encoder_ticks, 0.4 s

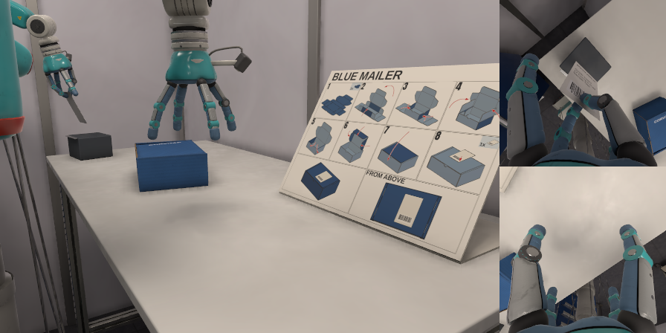R joints 113 83 -125 126 -80 59 54, 362 -340 168, 1 1 -100, -100 0 -1, 126, tips 0 -72 123, 73 0 123, 0 73 123, -73 0 123. L joints 40 127 -53 135 -80 51 35, 299 476 215, 25 3 -97, 96 11 25, 0, tips 0 4 122, 80 0 119, 0 -5 123, -85 0 117. Torso joints 519. Base. Camera 74 -947 244, 54 82 -21, 83 -55 -2
3333,2991,630,3478,1134,2714,2657,126,0,-72,123,73,0,123,0,73,123,-73,0,123,2498,3496,1447,3580,1140,2628,2446,0,0,4,122,80,0,119,0,-5,123,-85,0,117,519,0,0,2048

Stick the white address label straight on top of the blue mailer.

3333,2991,630,3478,1134,2714,2657,126,0,-72,123,72,0,123,0,72,123,-73,0,123,2497,3475,1469,3588,1127,2644,2474,0,0,-6,116,76,0,122,0,10,113,-85,0,118,519,0,0,2048
